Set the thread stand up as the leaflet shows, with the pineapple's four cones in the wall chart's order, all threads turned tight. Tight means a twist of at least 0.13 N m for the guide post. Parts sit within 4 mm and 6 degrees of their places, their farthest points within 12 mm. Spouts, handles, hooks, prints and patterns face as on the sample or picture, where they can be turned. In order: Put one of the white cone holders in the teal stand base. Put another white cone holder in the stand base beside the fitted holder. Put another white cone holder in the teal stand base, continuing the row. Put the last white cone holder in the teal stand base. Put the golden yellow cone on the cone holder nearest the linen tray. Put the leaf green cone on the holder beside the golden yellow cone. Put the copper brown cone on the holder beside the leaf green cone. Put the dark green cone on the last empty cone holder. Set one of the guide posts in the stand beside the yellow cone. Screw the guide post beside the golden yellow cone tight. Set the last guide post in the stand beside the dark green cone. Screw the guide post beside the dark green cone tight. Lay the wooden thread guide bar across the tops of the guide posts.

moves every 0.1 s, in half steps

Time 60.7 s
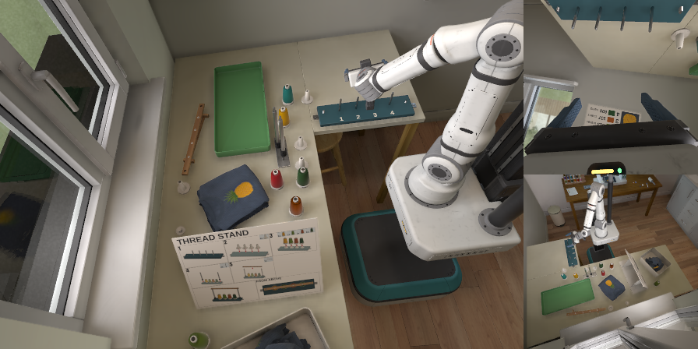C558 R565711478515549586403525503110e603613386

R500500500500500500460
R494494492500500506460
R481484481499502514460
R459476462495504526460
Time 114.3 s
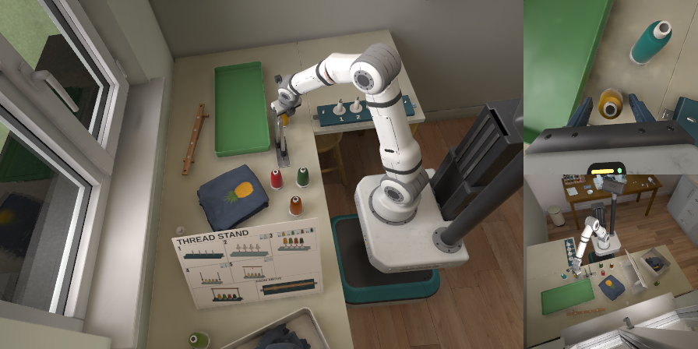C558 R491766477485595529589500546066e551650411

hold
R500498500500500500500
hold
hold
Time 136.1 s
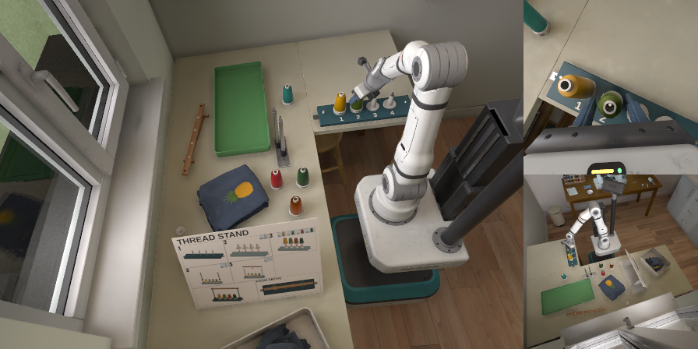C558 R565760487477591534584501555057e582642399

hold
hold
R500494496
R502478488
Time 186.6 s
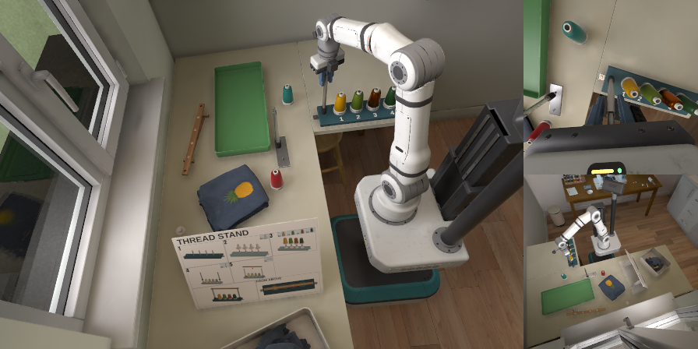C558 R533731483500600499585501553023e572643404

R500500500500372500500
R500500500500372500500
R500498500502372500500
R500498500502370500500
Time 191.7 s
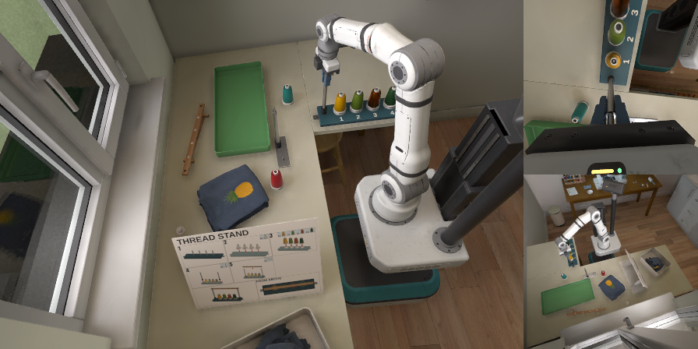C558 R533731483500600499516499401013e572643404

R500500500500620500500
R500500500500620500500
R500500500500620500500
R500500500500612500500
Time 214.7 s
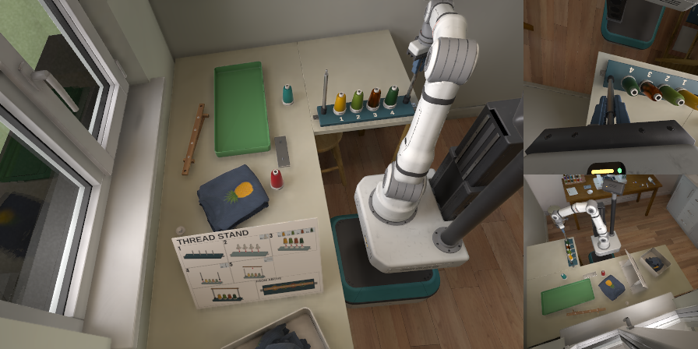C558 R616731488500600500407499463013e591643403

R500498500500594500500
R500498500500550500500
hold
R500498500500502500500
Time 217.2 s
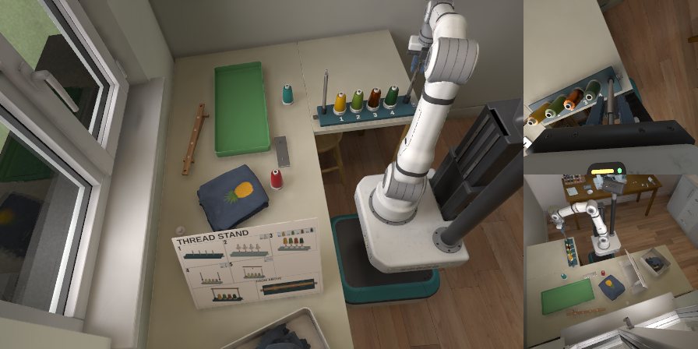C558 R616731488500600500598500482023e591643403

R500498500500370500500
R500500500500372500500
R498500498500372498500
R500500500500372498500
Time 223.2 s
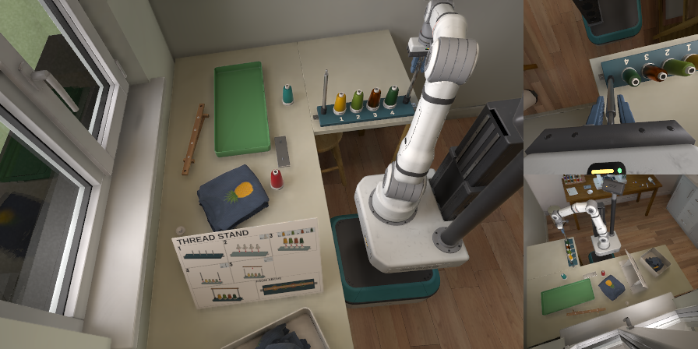C558 R616731488499600499400500507023e591643404

hold
R500500500500472500500
R500500500500426500500
R500500500500388500500
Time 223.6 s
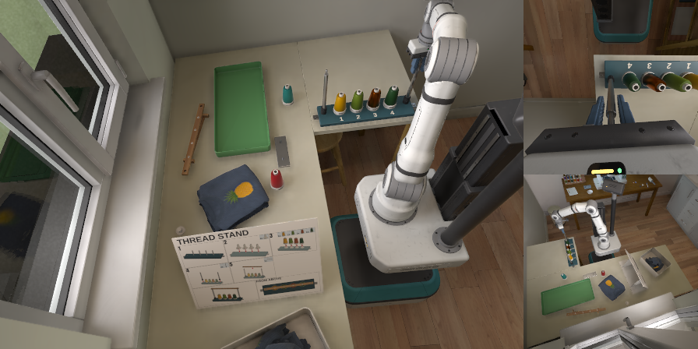C558 R616731488500600499403499475023e591643404

R500500500500374500500
R500500500500370500500
R500500500500370500500
R500498500500372500500
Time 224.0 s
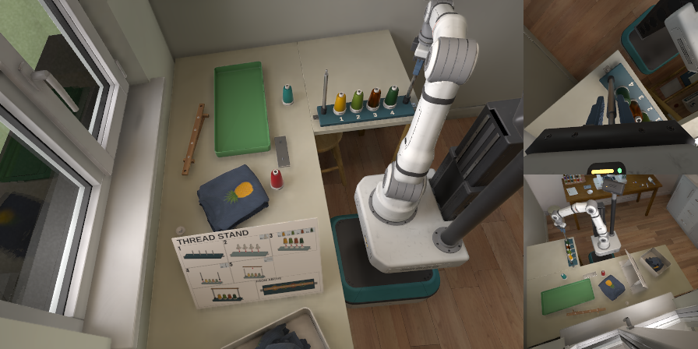C558 R616731488500600499460499408023e591643404

R498498500500372500500
R498500500500370500500
R500500500500370500500
R500500500500372500500
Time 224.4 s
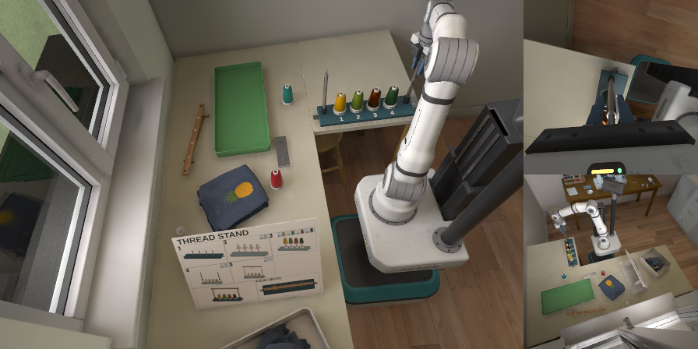C558 R616731488500600500547500412023e591643404

R500500500500372500500
R500500500500372500500
R500500500500370500500
R500500498500370500500
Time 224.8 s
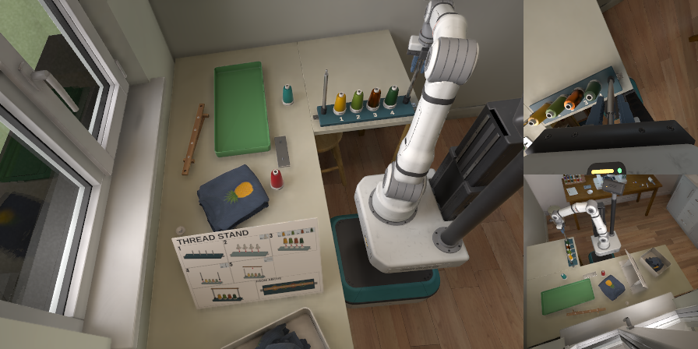C558 R616731488499600500598501482023e591643404

R500500498500372498500
R500498500500372498500
R500498500500372500500
R500500500498370500500
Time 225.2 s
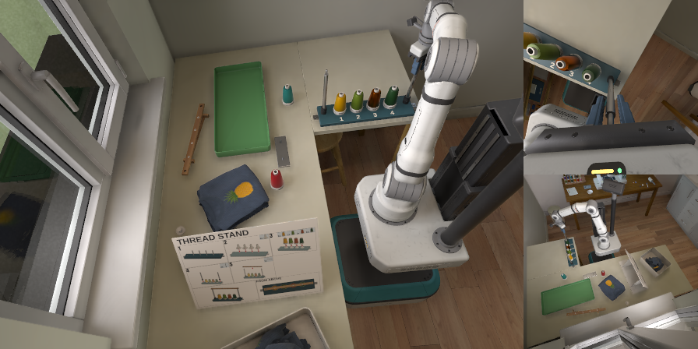C558 R616731488499600500576501565023e591643403

R500500500500370500500
R498500500500372500500
R500500500500372500500
R500500500500372498500
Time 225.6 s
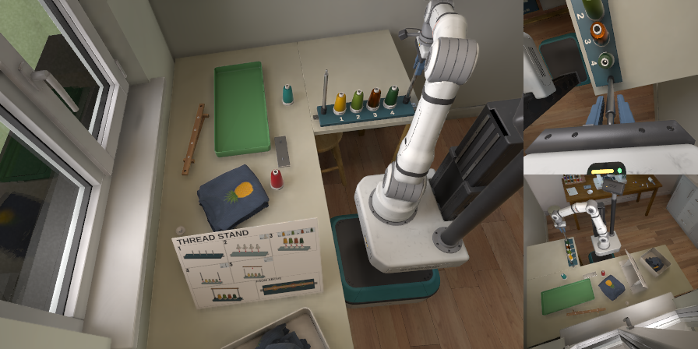C558 R616731488500600499496501600023e591643404

R500500500500370500500
R500500500500370500500
R500500500500372500500
R500500500500398500500
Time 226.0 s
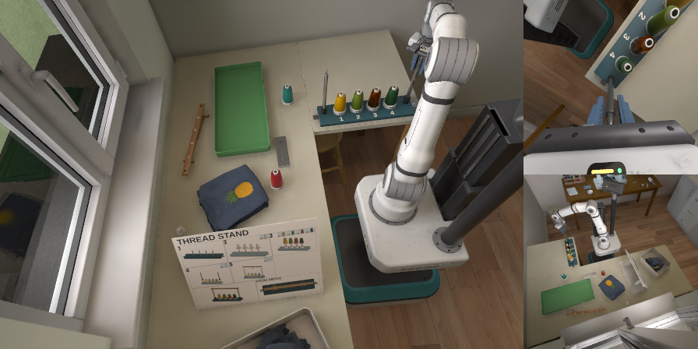C558 R616731488500600499420500560023e591643404

R500498500500446500500
hold
R500500500
R500500500500500500500
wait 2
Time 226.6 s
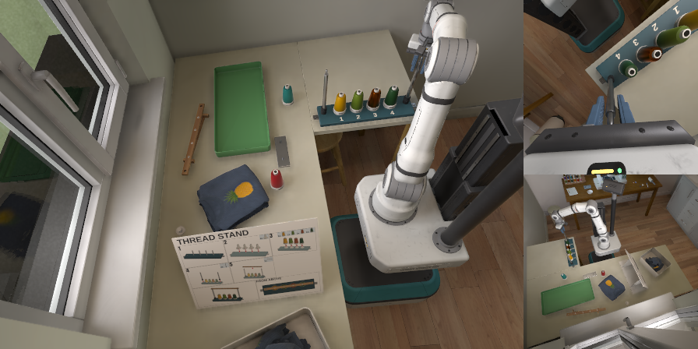C558 R616731488500600499412500548023e591643404

R498500500500500500485
hold
hold
hold
hold
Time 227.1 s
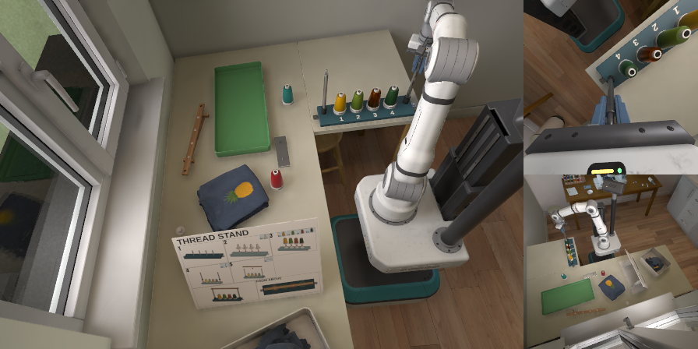C558 R616731488500600499412500548014e591643404

hold
R500500500500508500494
R500500500500548500500
R500500500500590500500
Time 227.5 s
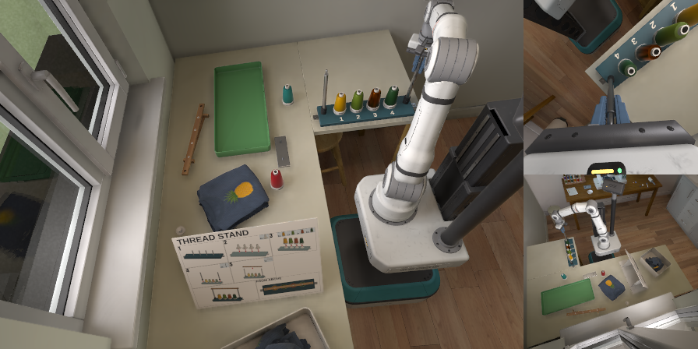C558 R616731488500600499419500558013e591643404

R500500500500614500500
R500500500500618500500
R498500500500620500500
R498500500500620500500
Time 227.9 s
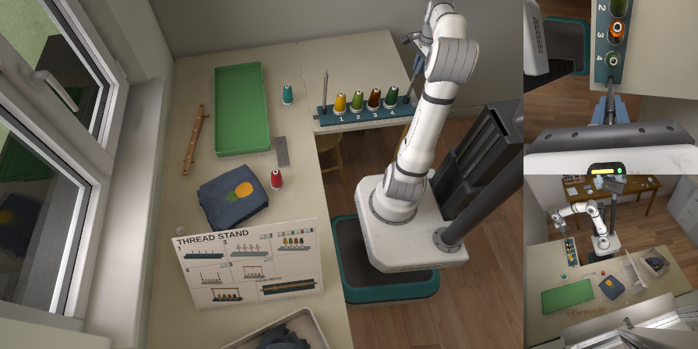C558 R616731488500600499486501599013e591643404

R498500500500620500500
R498500502500620500500
R498500502500620500500
R498500502502620500500
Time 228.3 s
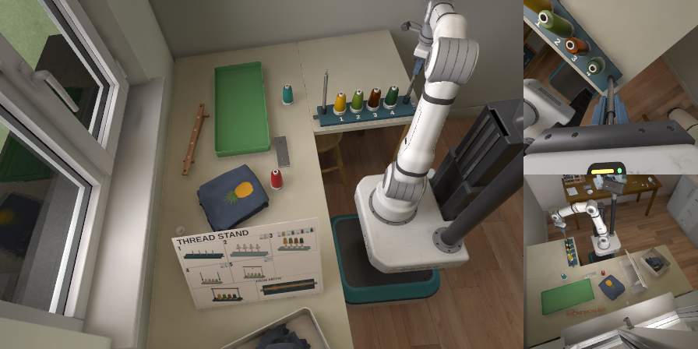C558 R616731488500600499564501577013e591643404

R500500502502620500500
R500500502500620500500
R500500502500620500500
R500500502500618500500
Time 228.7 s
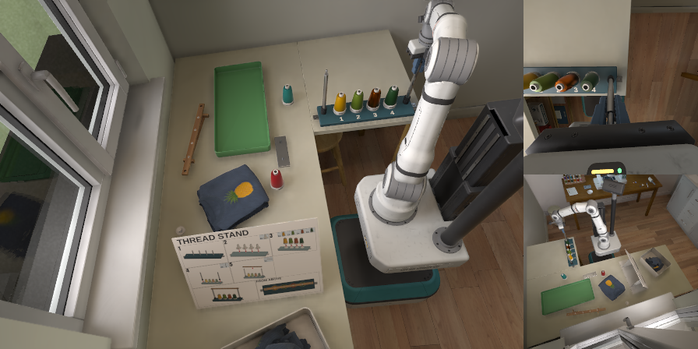C558 R616731488499600499600501503013e591643404

R500500502500618500500
R500500502500620500500
R500500502500620500500
R500500502500620500500
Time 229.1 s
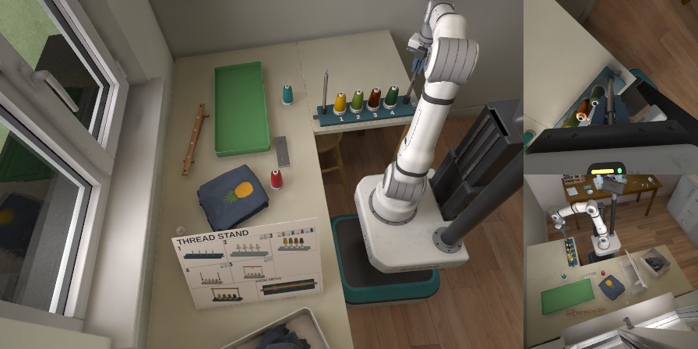C558 R616731488499600499570500428013e591643404

R500500502500620500500
R502500502500620500500
R502500502500620500500
R502500502500620500500
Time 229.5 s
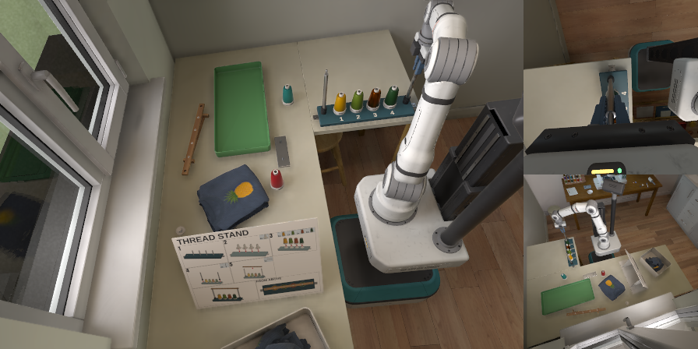C558 R616731488499600500494499400013e591643404

R502500500500620500500
R502500500500620500500
R502500500500620500500
R500500500500620500500
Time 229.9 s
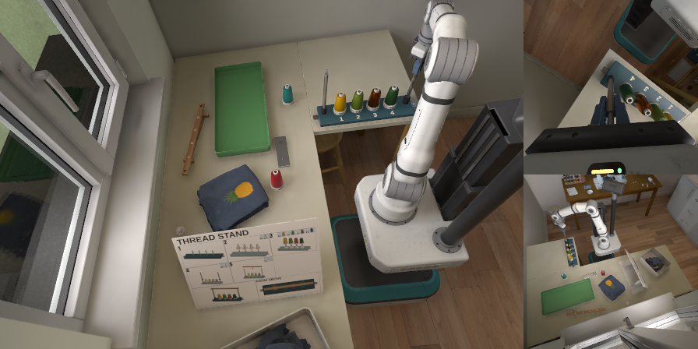C558 R616731488499600500422499438013e591643404

R500500500500620500500
R500500500500612500500
R500500500500574500500
hold
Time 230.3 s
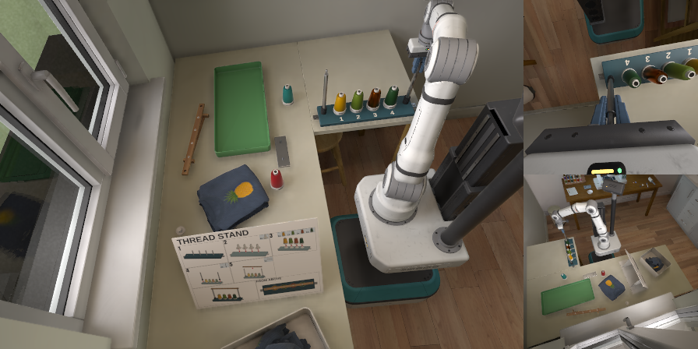C558 R616731488500600500400500505013e591643404

hold
hold
R500500500500500500510
hold
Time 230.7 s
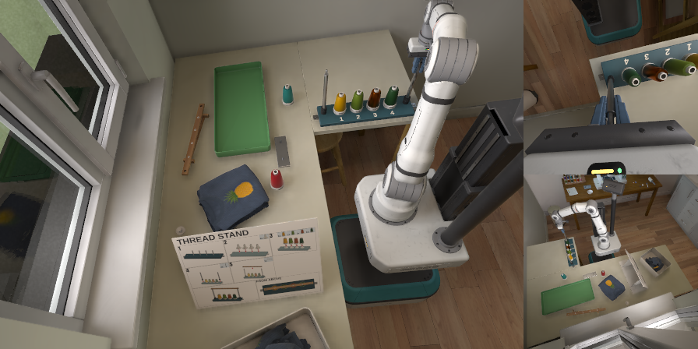C558 R616731488500600500400500508018e591643404

hold
hold
R500500500500472500500
R500500500500426500500
